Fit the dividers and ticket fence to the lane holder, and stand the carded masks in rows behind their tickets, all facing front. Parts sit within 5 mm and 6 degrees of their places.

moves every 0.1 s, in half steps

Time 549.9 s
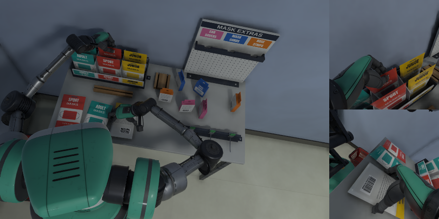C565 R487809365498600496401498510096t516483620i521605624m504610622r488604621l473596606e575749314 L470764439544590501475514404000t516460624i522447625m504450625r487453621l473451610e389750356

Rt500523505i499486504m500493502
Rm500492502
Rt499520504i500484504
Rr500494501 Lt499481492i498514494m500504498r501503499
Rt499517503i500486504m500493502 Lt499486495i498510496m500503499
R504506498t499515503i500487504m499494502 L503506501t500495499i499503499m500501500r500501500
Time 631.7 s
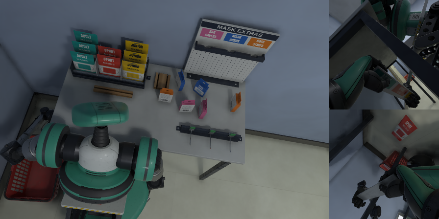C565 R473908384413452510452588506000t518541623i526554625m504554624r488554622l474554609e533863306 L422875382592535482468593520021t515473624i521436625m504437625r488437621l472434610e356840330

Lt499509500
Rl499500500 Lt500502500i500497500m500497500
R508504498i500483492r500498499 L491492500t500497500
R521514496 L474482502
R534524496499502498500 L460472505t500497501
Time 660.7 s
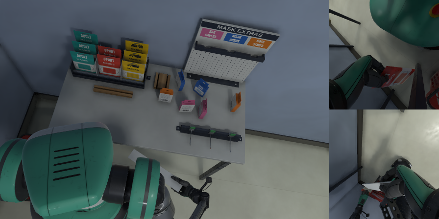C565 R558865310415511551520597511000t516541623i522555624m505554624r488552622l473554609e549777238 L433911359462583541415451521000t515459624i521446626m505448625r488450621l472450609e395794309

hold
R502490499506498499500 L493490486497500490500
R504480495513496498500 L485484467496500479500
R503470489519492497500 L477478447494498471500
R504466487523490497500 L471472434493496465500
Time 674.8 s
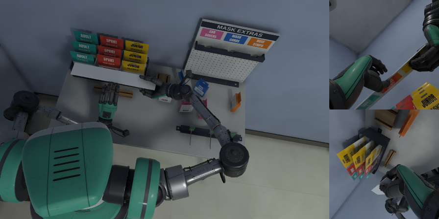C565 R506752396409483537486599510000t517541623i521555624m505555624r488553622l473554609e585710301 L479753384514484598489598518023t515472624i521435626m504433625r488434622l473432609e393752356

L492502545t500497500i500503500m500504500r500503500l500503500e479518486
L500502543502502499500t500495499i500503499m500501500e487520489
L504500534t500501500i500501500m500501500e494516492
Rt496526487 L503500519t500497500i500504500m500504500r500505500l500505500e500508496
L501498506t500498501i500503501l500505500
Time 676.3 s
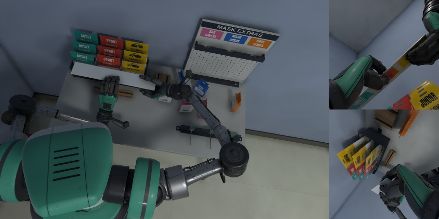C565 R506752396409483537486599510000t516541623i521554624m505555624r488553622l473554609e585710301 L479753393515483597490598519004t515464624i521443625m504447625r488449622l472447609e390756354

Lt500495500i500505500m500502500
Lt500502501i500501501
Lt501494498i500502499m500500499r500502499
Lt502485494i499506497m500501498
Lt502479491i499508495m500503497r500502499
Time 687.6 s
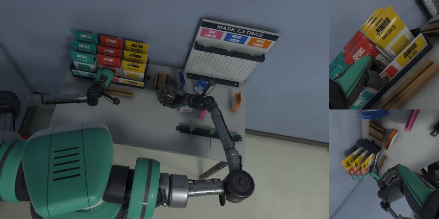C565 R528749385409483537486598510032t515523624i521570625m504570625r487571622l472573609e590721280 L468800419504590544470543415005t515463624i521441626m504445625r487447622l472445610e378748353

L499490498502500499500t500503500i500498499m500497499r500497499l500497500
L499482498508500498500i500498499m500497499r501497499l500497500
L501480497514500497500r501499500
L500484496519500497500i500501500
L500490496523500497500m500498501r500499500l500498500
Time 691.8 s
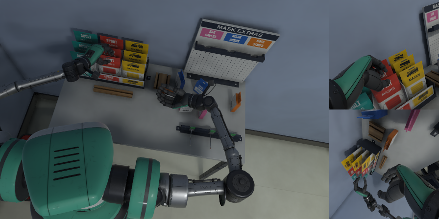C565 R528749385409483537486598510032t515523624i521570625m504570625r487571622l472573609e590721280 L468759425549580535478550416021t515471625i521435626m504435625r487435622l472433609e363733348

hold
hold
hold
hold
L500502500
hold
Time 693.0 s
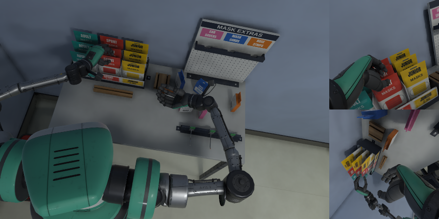C565 R528749385409483537486598510032t515523624i521570625m504570625r487571622l472573609e590721280 L469761426546579540484552416021t515471625i521435626m504435625r487435622l472433609e365735349

L501510506506482499500
L501512506504484500500
L503518505503490501500
L501524506502494499500
L500528504
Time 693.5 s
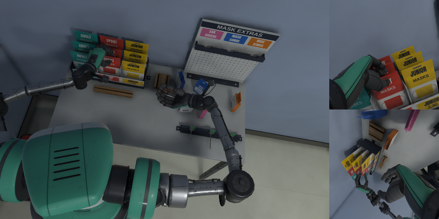C565 R528749385409483537486598510032t515523624i521570625m504570625r487571622l472573609e590721280 L469765428541578548494554416021t515471625i521435626m504435625r487435622l472433609e369740351

L500524500
L500514496
L499504494
L498498492
L498498492
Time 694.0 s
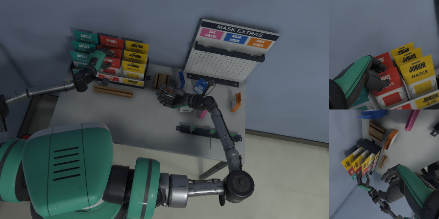C565 R528749385409483537486598510032t515523624i521570625m504570625r487571622l472573609e590721280 L468769427541577548494555416021t515471625i521435626m504435625r487435622l472433609e369742350

L499500494
L499500494
hold
L500498496
hold
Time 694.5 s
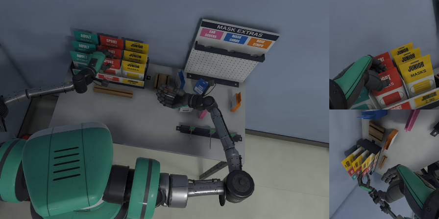C565 R528749385409483537486598510032t515523624i521570625m504570625r487571622l472573609e590721280 L468769426541577548494555416021t515471625i521435626m504435625r487435622l472433609e368742349

L499500498
hold
hold
L499496503
L501488506
L502470504e501478506
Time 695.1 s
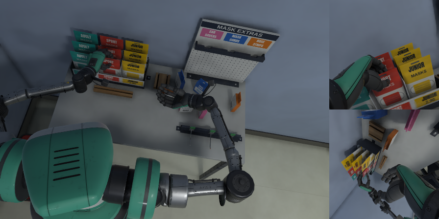C565 R528749385409483537486598510032t515523624i521570625m504570625r487571622l472573609e590721280 L468768426541577548494555416021t515471625i521435626m504435625r487435622l472433609e368742350

L499454494
L493442465
L484438438498502501500
L464442426489508501500
L445452425480514501500t500502500i500498500m500498500r500498500l500498500e431452450
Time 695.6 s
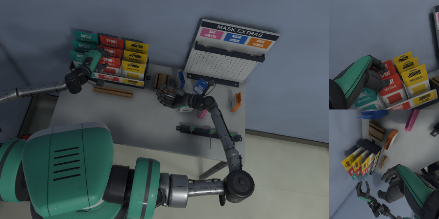C565 R528749385409483537486598510032t515523624i521570625m504570625r487571622l472573609e590721280 L465754415542579545492552415021t515471625i521435626m504435625r487435622l472433609e361735346

L430460430474518502500t500507500i500494500m500494500r500493500l500493500
L426464435472520503500m500494500
L436470445474520502500
L451476458480516501500
L472486476488510499500
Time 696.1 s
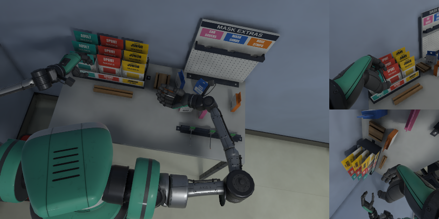C565 R528749385409483537486598510032t515523624i521570625m504570625r487571622l472573609e590720280 L448745398546586520478533408034t515478625i521429626m504429625r487428622l473426609e345724329

hold
L500498500
hold
hold
hold
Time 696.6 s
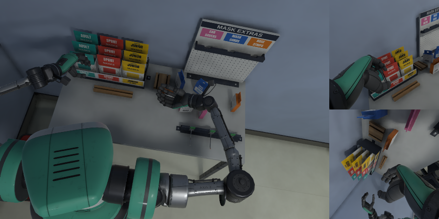C565 R528749385409483537486598510032t515523624i521570625m504570625r487571622l472573609e590720280 L447744397547586518476532408034t515478625i521429626m504429625r487428622l473426609e344724327

L516512519505494502500t500493500i500506500m500505500r500506500l500506500
L536524540513490500500
L554536558520486499500i500505500m500505500r500506500l500505500
L564542568524482499500t500496499i500503499m500501499e561534570
L568544571526482498500t501491498i500506499m500503499
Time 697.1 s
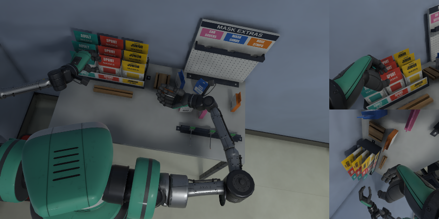C565 R528749385409483537486598510032t515523624i521570625m504570625r487571622l472573609e590720280 L459752411544583535487545412020t515470624i521436625m504434625r487435622l473432609e353729340

L565542570523482497500t500501500i500501500m500502500
L551540568517486498500t500503501
L533540564511492499500i500497500
L517540545506496499500e531520516
L505538527
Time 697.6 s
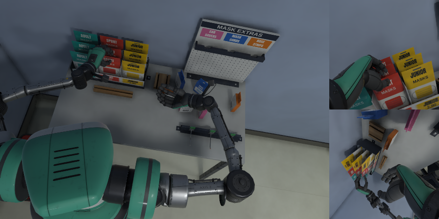C565 R528749385409483537486598510032t515523624i521570625m504570625r487571622l472573609e590720280 L469763427541578547494554416020t515471625i521436625m504436625r487435622l473433609e368739350

L500536513
L501534502
L501518493
L499506489
L497500486
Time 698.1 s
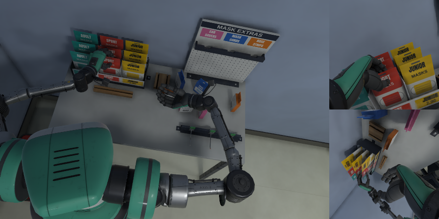C565 R528749385409483537486598510032t515523624i521570625m504570625r487571622l472573609e590720280 L469769427541578548494554416020t515471625i521436625m504436625r487435622l473433609e369742350

L496500484
L497498486
L498498487
L499500489
L498500492
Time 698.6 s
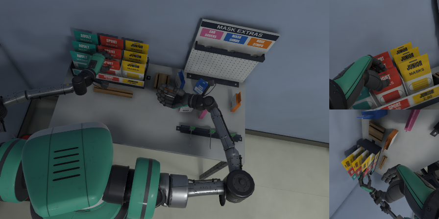C565 R528749385409483537486598510032t515523624i521570625m504570625r487571622l472573609e590720280 L468769423541578548494554416020t515471625i521435625m504436625r487435622l473433609e367742349

L499500494
L499500498
L501500506
L501498515
L502498517
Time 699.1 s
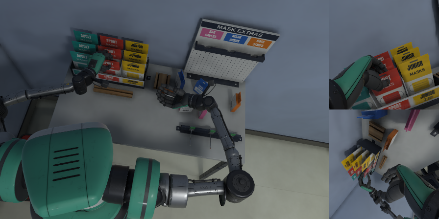C565 R528749385409483537486598510032t515523624i521570625m504570625r487571622l472573609e590720280 L468769425541578548494554416020t515471625i521435625m504436625r487435622l473433609e368743349

L503498514
L503498510
L500500509
L500500509e502494504
L501500506e502492504
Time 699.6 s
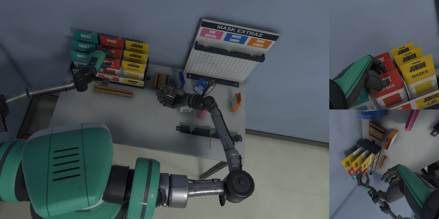C565 R528749385409483537486598510032t515523624i521570625m504570625r487571622l472573609e590720280 L468769428541578548494554416020t515471625i521435625m504436625r487435622l473433609e369742350

L503498505
hold
L499500503
L499500503
hold
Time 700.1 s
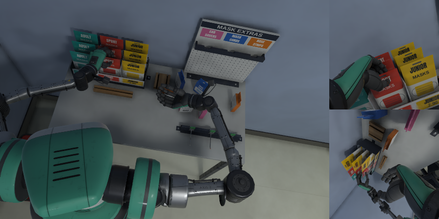C565 R528749385409483537486598510032t515523624i521570625m504570625r487571622l472573609e590720280 L469769429541578548494554416020t515471625i521435625m504436625r487435622l473433609e370742350

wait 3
L499500498
L499498494
L498496492
L499496494
L500492496
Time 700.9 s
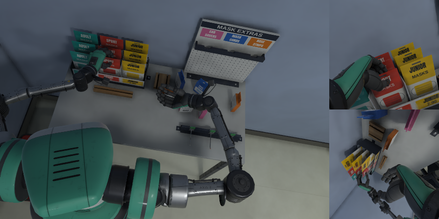C565 R528749385409483537486598510032t515523624i521570625m504570625r487571622l472573609e590720280 L469769427541578548495554416020t515471625i521435625m504436625r487435622l473433609e369742350

L499490498
L500492500
hold
hold
hold
L500490500
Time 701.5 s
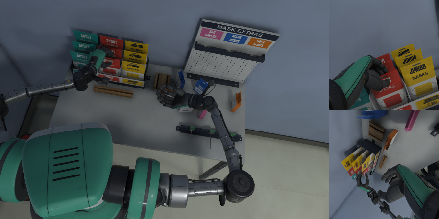C565 R528749385409483537486598510032t515523624i521570625m504570625r487571622l472573609e590720280 L469767427541578548494554416020t515471625i521435625m504436625r487435622l473433609e369741350

L500480500
L499476498
L498474496
L496462488
L493454472
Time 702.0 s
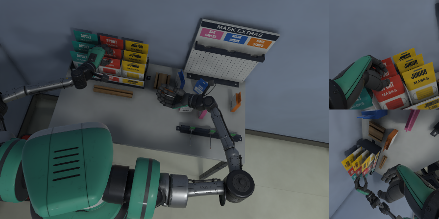C565 R528749385409483537486598510032t515523624i521570625m504570625r487571622l472573609e590720280 L468760426541578548495554416020t515471625i521435625m504436625r487435622l473433609e368738350

L477454447e463474481
L458458427500502500500t500503500i500498500m500497500r500497500l500498500e443474464
L437466429496504500500t500508500i500492500m500491500r500491500l500492500e428470447
L419474443489508501500t500509500i500491500m500490500r500490500l500491500
L406480456485510501500
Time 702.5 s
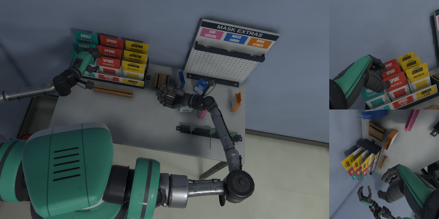C565 R528749385409483537486598510032t515523624i521570625m504570625r487571622l472573609e590721280 L455750410542579544492552415034t515477625i521429625m504428625r487428622l473426609e353731339

L399484466483512502500
L398486472483512502500
L398486472483514502500
L396486473482514500500
L399484473482512500500
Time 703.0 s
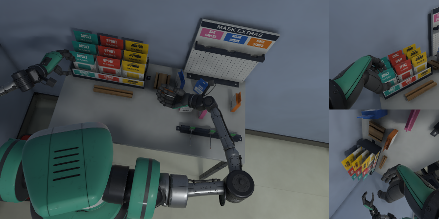C565 R528749385409483537486598510032t515523624i521570625m504570625r487571622l472573609e590721280 L429746401545585527482539410040t515480625i521426625m504425625r487425622l473423609e337724312

L414486477485510501500
L434490482488508499500
L462494492
L487498497498502501500
hold
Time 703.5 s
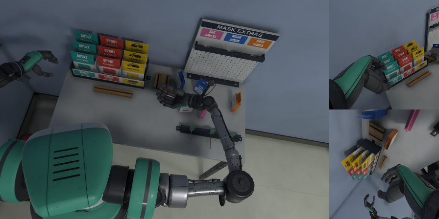C565 R528749385409483537486598510032t515523624i521570625m504570625r487571622l472573609e590721280 L414744397547587518477531408040t515480625i521426625m504425625r487425622l473423609e334722300

hold
hold
hold
hold
hold
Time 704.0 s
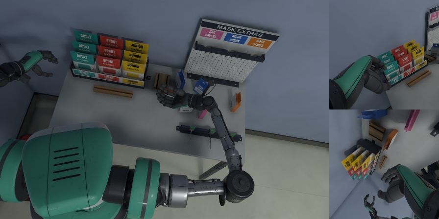C565 R528749385409483537486598510032t515523624i521570625m504570625r487571622l472573609e590721280 L414744397546587518477531408040t515480625i521426625m504425625r487425622l473423609e334722300

hold
hold
hold
hold
hold
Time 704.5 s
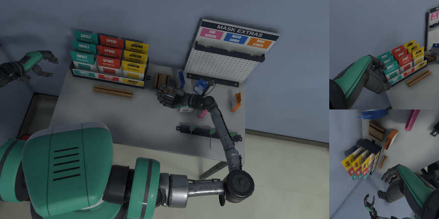C565 R528749385409483537486598510032t515523624i521570625m504570625r487571622l472573609e590721280 L414744397546587518477531408040t515480625i521426625m504425625r487425622l473423609e334722300

done
